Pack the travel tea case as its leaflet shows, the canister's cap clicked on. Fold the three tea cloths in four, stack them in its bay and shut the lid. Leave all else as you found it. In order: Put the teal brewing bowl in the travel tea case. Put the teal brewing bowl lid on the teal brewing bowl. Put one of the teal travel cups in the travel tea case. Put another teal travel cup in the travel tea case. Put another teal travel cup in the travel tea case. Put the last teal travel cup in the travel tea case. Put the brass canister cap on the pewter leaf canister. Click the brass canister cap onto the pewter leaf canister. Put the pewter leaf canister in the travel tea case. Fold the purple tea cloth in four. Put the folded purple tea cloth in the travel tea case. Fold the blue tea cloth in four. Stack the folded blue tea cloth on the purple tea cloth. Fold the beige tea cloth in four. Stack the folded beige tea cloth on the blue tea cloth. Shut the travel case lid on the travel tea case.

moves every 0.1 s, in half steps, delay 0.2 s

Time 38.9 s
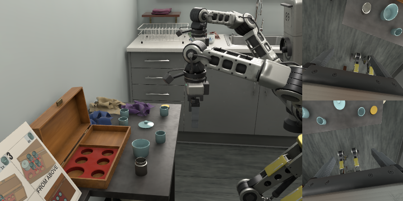C522 R551596583500600500505500600110e610558620 L532609474500600500505500600110e596571446

hold
E501510
E502536
E504567
E506591
E506596
E505578
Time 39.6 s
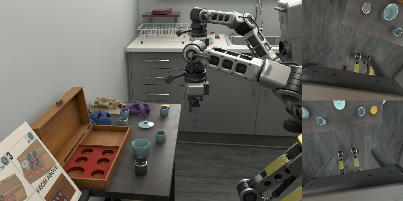C522 R551596583500600500505500600110e610558620 L532609474500600500505500600110e596571446

hold
hold
hold
hold
hold
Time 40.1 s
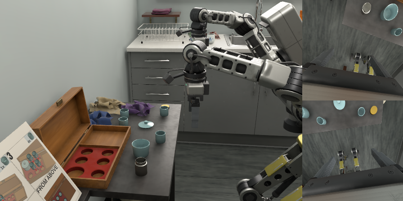C522 R551596583500600500505500600110e610558620 L532609474500600500505500600110e596571446

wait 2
E500505
E500524
E500548
E500563
E500557
hold
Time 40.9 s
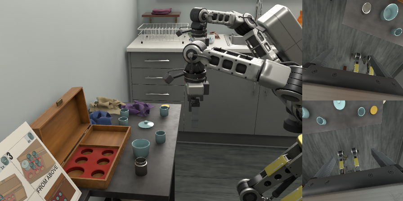C522 R551596583500600500505500600110e610558620 L532609474500600500505500600110e596571446

hold
hold
hold
hold
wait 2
R500496500 L500496500
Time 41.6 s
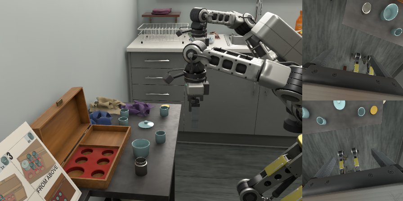C522 R551596583500600500505500600110e610558620 L532609474500600500505500600110e596571446

R500486500e500486500 L500486500e500486500
R500472500e500470500 L500472500e500470500
R500458500e500460500 L500458500e500460500
R500448500e500458496 L500448500e500456504
R500452500e500458498 L500452500e500458502
R500458500e500458500 L500456500e500458500
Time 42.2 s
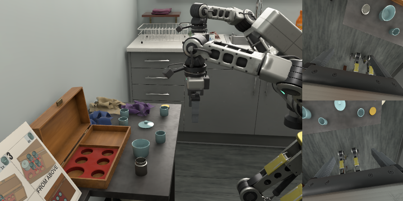C522 R551590583500600500505500600110e610552620 L532603474500600500505500600110e596566446

R500460500e500458500 L500460500e500458500
R500460500e500460500 L500460500e500458500
R500460500e500460500 L500460500e500460500
R500460500e500460500 L500460500e500460500
R500468500e500460504 L500468500e500462496
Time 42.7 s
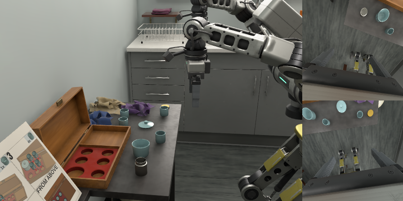C522 R551578583500600500505500600110e610541620 L532591474500600500505500600110e596554447

R500482500e500470506 L500482500e500472494
L500496500
hold
hold
hold
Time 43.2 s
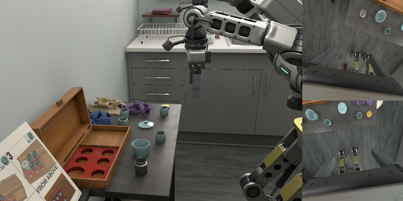C522 R551571583500600500505500600110e610532620 L532584474500600500505500600110e596546446

hold
B503500499
B512500498
B524500496
B536500494
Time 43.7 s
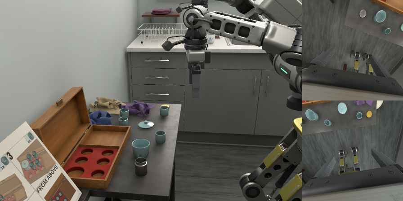C522 R550571583500600500505500600110e610533620 L531584474500600500505500600110e596546446

B546500493
B554499492
B560499490
B564499489
B565500489
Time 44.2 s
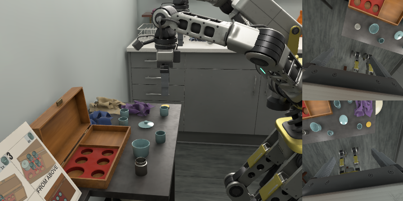C522 R528571587500600500508500600110e591533623 L506584479500600500508500600110e574546449

B563500490
B559500490
B554499491
B547499492
B537500494
